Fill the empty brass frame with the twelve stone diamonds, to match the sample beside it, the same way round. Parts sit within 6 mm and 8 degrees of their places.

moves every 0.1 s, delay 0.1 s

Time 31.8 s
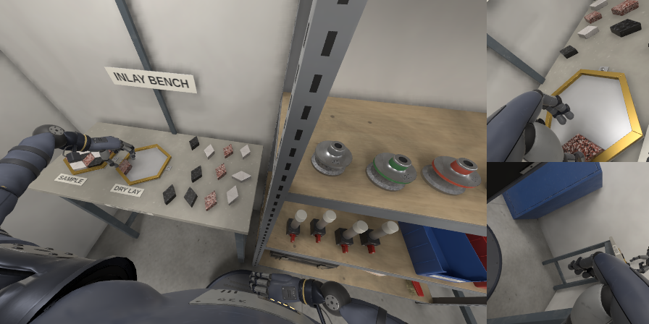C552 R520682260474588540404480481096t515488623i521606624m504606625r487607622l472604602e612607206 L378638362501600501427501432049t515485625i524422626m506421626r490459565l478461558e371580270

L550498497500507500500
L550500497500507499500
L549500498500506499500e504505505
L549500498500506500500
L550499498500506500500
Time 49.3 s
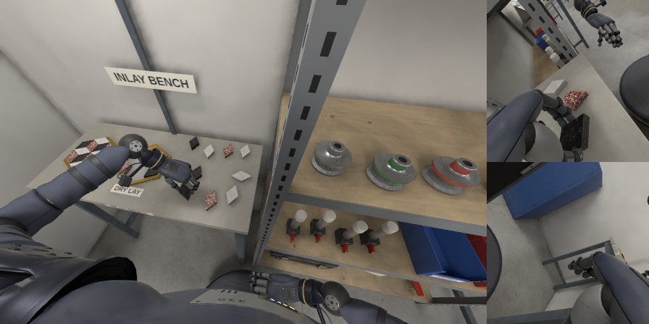C552 R520683260474588540404480481096t515488623i521606624m504606625r487607622l472604602e611608207 L444639329502600500401502512037t514481624i524428625m507428625r490459558l479460553e375589271

L478497516500482500500
L478499517500482500500
L478500516500482500500t502484497r500499499
L479500516500482500500
L479499516500482500500
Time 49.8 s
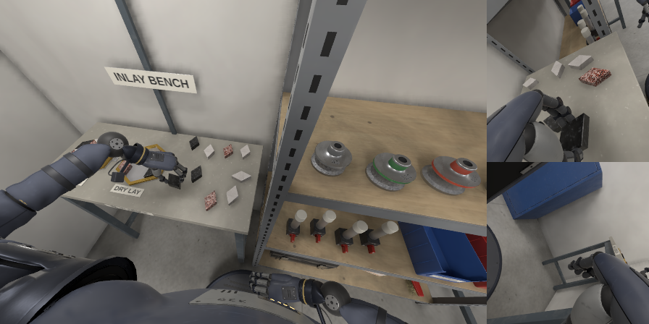C552 R520683260474588540404480481096t515488623i521606624m504606625r487607622l472604602e611608206 L432638338502600500403502476037t515480624i524428625m507428625r490458556l478459551e370582267

L478499516501482501500
L478500516501482501500
L479500516500482500500
L478500516500482500500
L478499516500482501500
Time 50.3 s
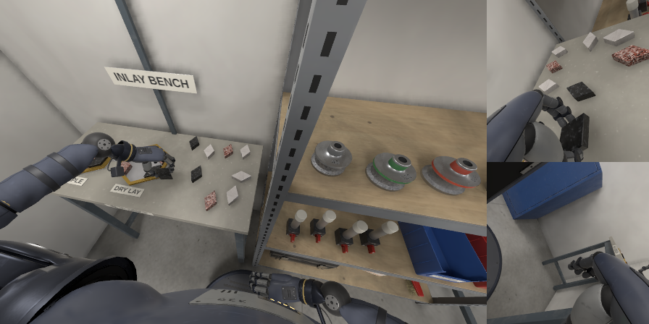C552 R520683260474588540404480481096t515488623i521606624m504606625r487607622l472604602e612608206 L420638347502600500417502444037t515480624i524428625m507428625r490457556l478459551e368577264

L479499515500482501500
L479499516501482500500
L478499516501482500500
L478500516500482500500
L479500516500482500500
